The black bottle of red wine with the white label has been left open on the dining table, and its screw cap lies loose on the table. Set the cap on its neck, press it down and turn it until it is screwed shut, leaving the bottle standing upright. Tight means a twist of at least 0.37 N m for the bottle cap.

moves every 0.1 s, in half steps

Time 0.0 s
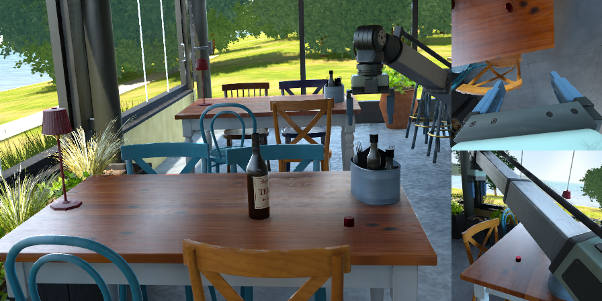C511 R595564635500600500599500486094e611515651

hold
R490512507500494500500
R477530516500482500500
R464552531500470500500
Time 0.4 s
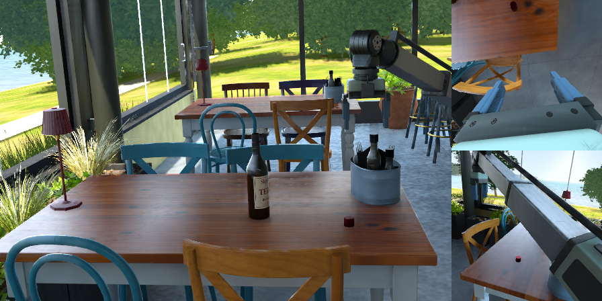C511 R591568638500600500600500495094e609518653

R457570544500462500464
R458582555500458500500
R467586559500458500500
R478584564500458500500
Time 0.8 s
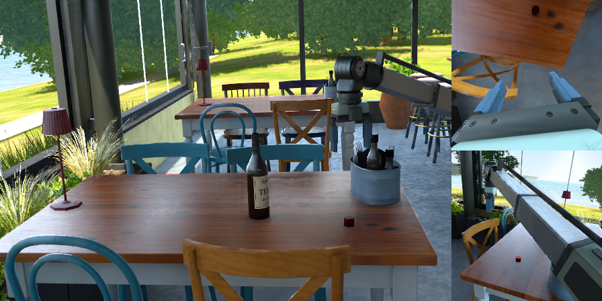C511 R583586650500600500597500526085e602534663

R487588569500456500500
R501584569500456500500
R511582571501458502500
R520580572501458502500
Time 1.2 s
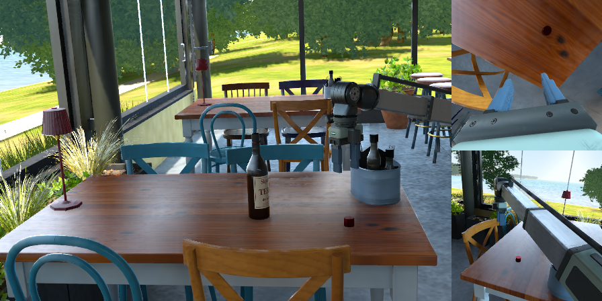C511 R584605666500600500583500556058e603551678

R527580572500458500500
R532578569500456500500
R534580568500456500500
R534580568500458500500
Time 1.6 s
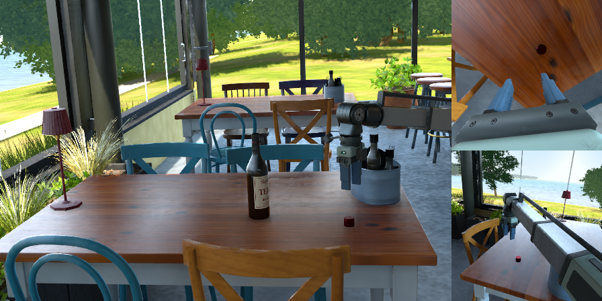C511 R591623681500600500560500580058e610567693

R533582566500456500500
R529578559500456500500
R520568548500458500500
R511554535500464500500
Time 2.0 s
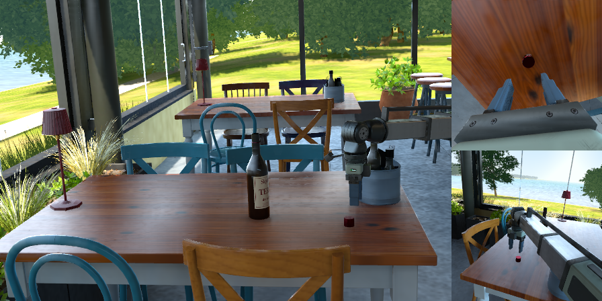C511 R597639693500600500531500595058e617583706

R505538524500474500500
R502522513500486500500
R500508504
hold
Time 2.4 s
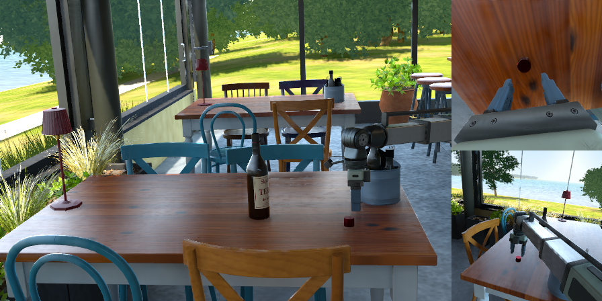C511 R597643695500600500522500598058e618588709

hold
R486508503501500502490
R470520504
R472536503500500500500
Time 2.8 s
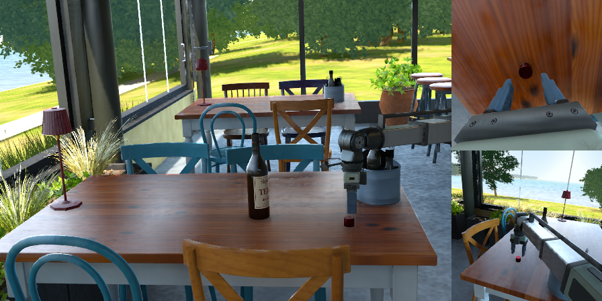C511 R593646696500600500522500598055e616589709

R483548502
R492550502
R497542499
R500532500
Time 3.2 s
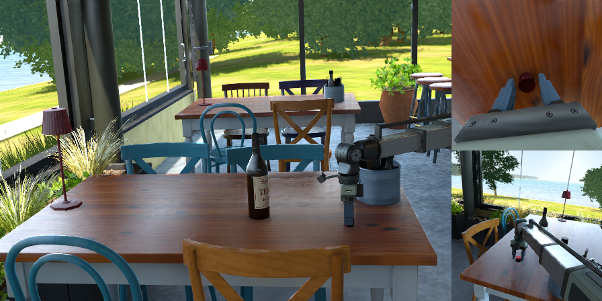C511 R592656696500600500522500598048e613598709

R500518500
R500508500
hold
R500500500500500500460
R500500500500500500460
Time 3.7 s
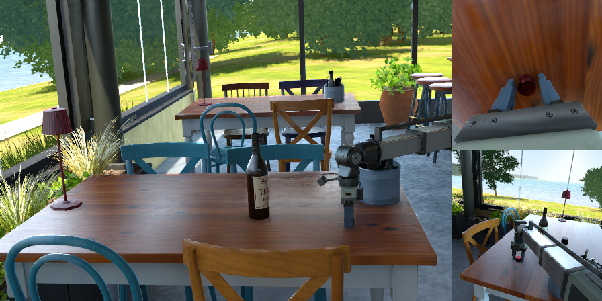C511 R592658696500600500522500598048e613600709

R500500500500500500460
hold
R500500500500500500460
R500500500500500500466
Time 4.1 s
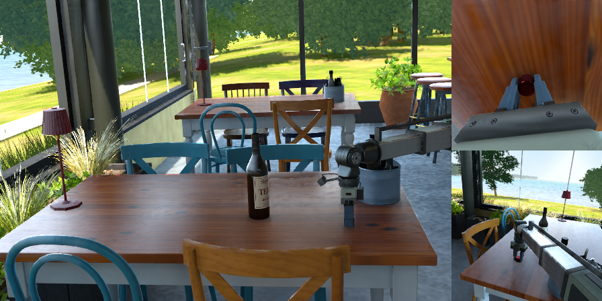C511 R592658696500600500522500598032e613600709

hold
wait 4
R505480497
R507456496
R502424499
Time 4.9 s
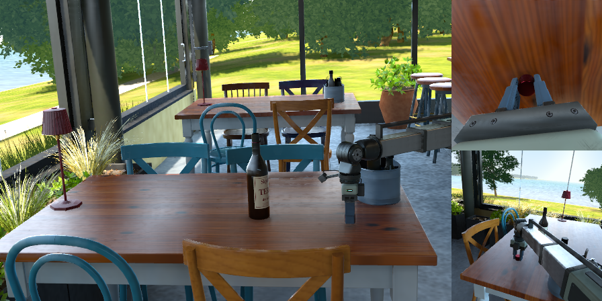C511 R593653695500600500522500598031e614596709

R493402504
R482394509
R470398515
R460402518
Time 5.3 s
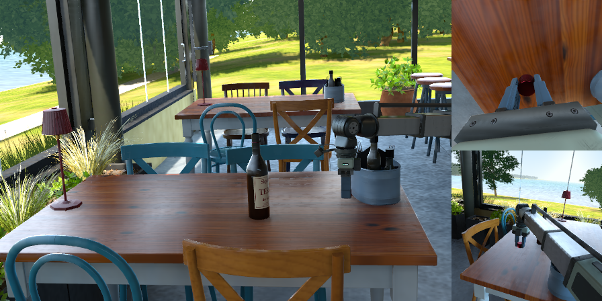C511 R589631697500600500522500598031e610577710

R453404521
R445408525
R440412528
R436418529
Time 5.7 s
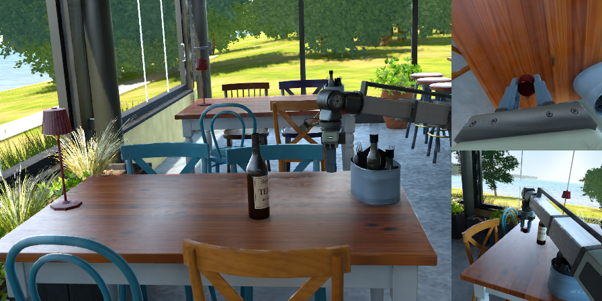C511 R577611703500600500522500598031e599558714

R431420532
R428424534
R426430535
R420432537
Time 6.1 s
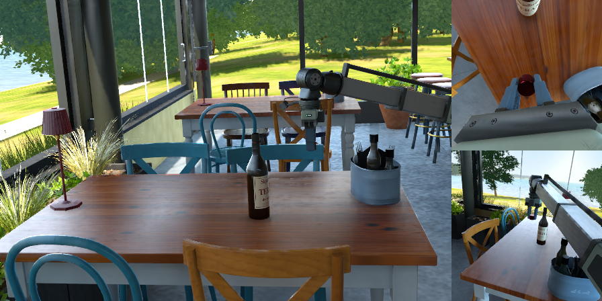C511 R562594710500600500522500598031e584543720

R414440538
R412446539
R411452542
R408462544
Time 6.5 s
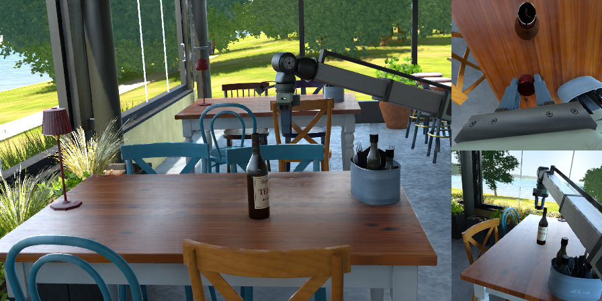C511 R543581719500600500522500598031e565531728

R408470544
R417480539
R433488531
R456496520
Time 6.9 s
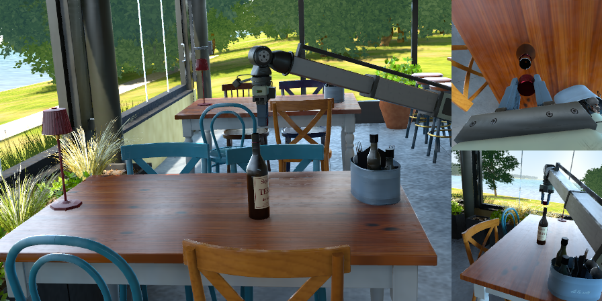C511 R525577728500600500522500598031e548527735

R472498512
R487500504
hold
R500500500
hold
R500500500
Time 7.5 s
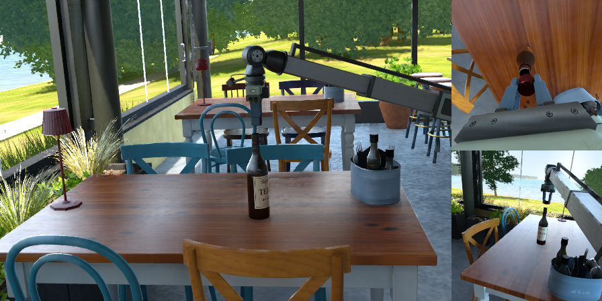C511 R521576729500600500522500598031e544526736

R497504499
R496508500
R495510498
R496510497
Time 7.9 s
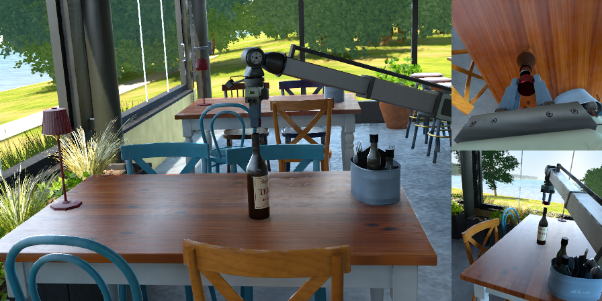C511 R520578729500600500522500598031e544528736

R496510497
R497510499
R497510499
R498510501
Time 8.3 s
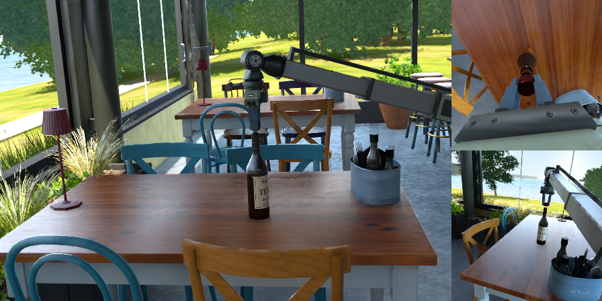C511 R520580729500600500522500598031e543530736

R498510501
R498510501
R499510498
R500510500
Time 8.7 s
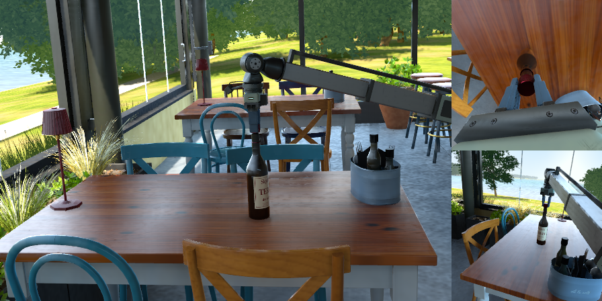C511 R520583729500600500522500598031e543532736

R500510500
R500510500
R500512500
R500512500
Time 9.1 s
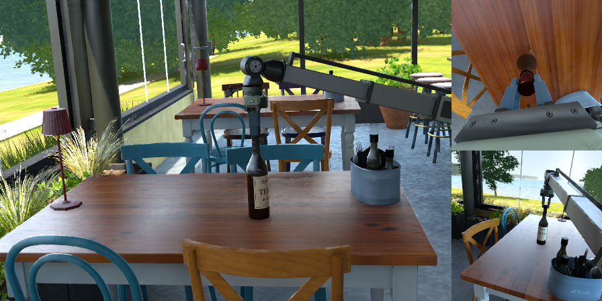C511 R520585729500600500522500598031e543534736

R500510500
R500510500
R500512500
R500512500
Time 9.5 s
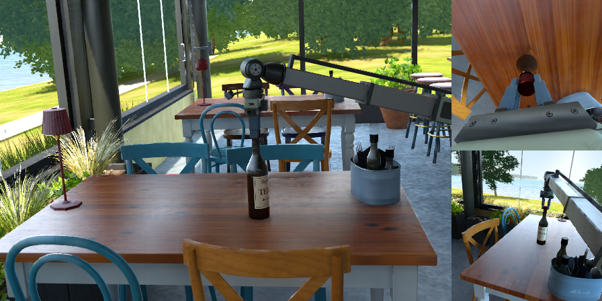C511 R520587729500600500522500598031e543536736

R500510500
R500508500
R500506500
hold
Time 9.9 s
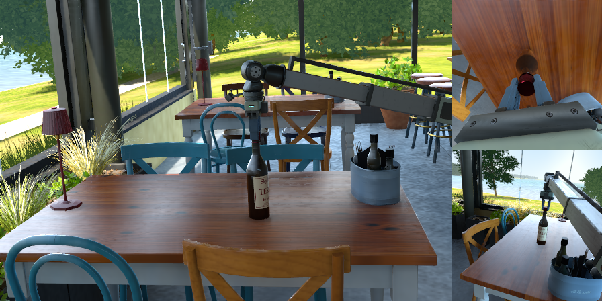C511 R520589729500600500522500598031e543538736

hold
R500504500500512500500
R500510500500534500500
R500516500500556500500
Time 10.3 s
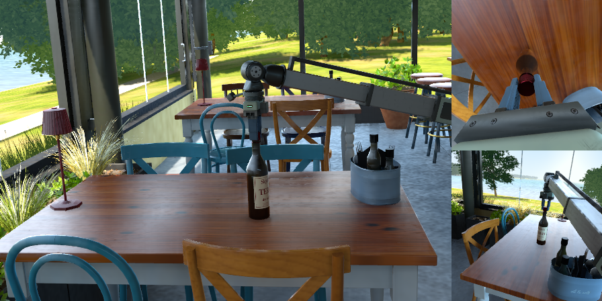C511 R520589729500600500538500593031e543538736

R500522500500568500500
R498526501500574500500
R498530501500578500500
R500532500500578500500
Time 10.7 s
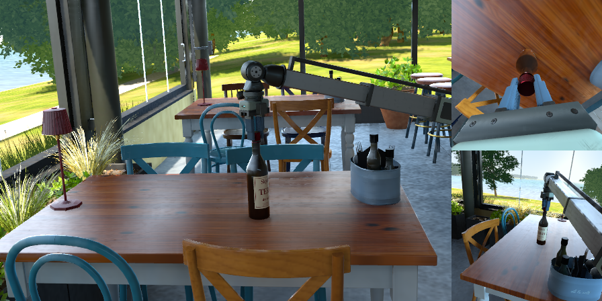C511 R520589729500600500581500558031e543538736

R500534500500576500500
R498534501499576498500
R498536501499576498500
R500536500500578500500
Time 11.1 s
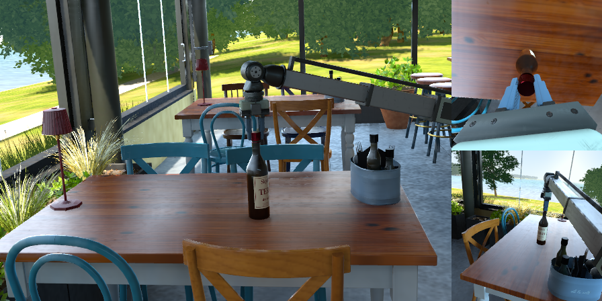C511 R520589729500600500600500506031e543538736

R500536500500578500500
R500536500500576500500
R498536501500578500500
R498536501500578500500
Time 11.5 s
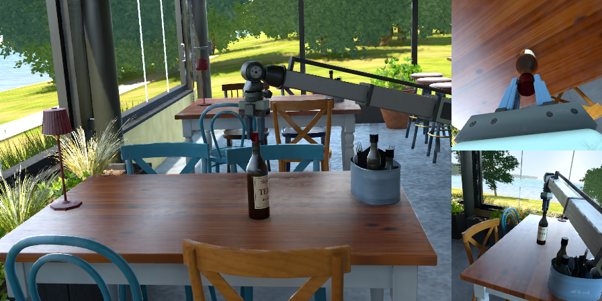C511 R520589729500600500587500450031e543538736

R500536500500576500500
R500536500500576500500
R500536500500578500500
R498536501500576500500
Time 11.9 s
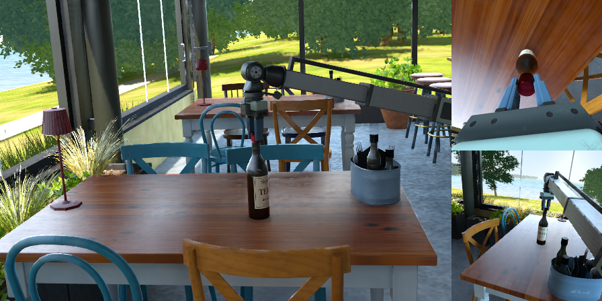C511 R520589729500600500546500411031e543538736

R498536501500576500500
R500536500500576500500
R500536500500578500500
R498536501500576500500
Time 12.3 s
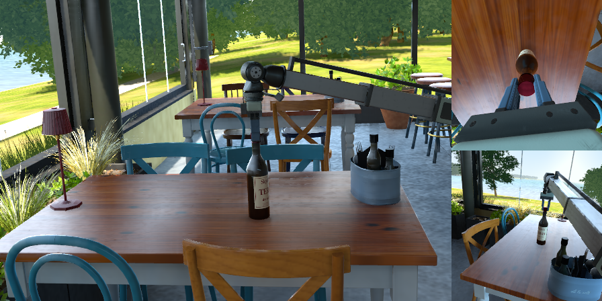C511 R520589729500600500490500400031e543539736

R498536501500578500500
R500536500500574500500
R500536500500574500500
R500536500500578500500
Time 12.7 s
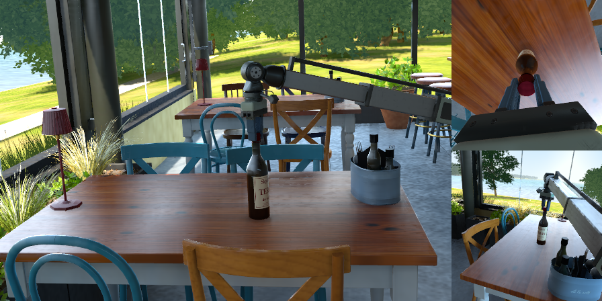C511 R520589729500600500439500421031e543539736

R498536501500578500500
R498536501500576500500
R500536500500570500500
R500536500500562500500
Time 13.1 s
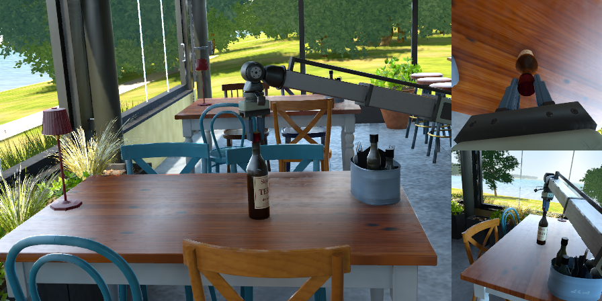C511 R520590729500600500407500463031e543539736

R498536501500554500500
R498536501500546500500
R500534500500540500500
R500536500500540500500
